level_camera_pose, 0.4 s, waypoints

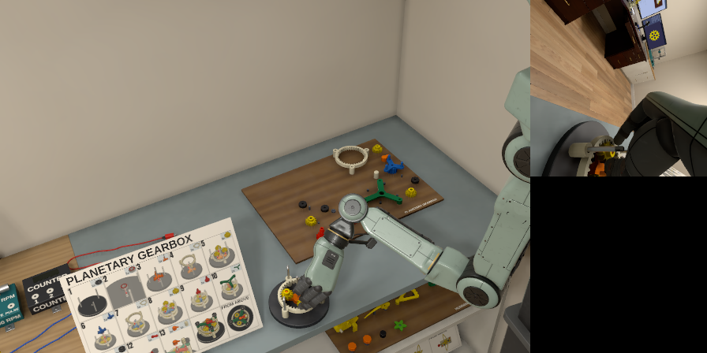R 8 1211 974, -56 82 5, -17 -6 -98, 12, tips 19 34 148, 21 78 150, 8 53 84, -13 49 76. Base. Camera 1271, -5 64 77, 100 8 0
R502803493444582505483494402012t500500500i500500500m500500500r500500500 B500500500

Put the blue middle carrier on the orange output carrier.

R502802494444582505483494402012t500501500m500500504r500500503
